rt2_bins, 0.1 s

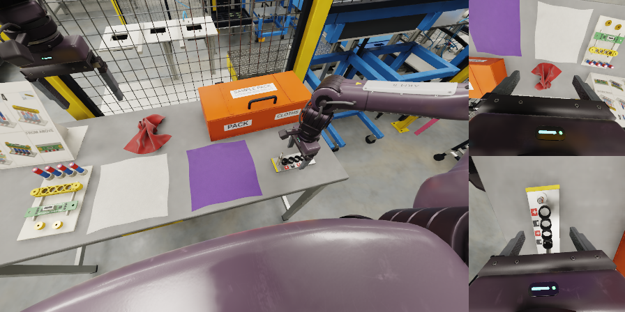R 417 -340 48, -1 0 -100, 100 0 -1, 93. L 530 225 344, 0 0 -100, 0 100 0, 110. Base. Head -14 57. Camera 124 -18 617, 52 -13 -84, -25 -97 0

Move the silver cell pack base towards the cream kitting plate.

0 128 128 124 128 128 128 40 128 128 128 128 128 128 0 128 128 128 128 128
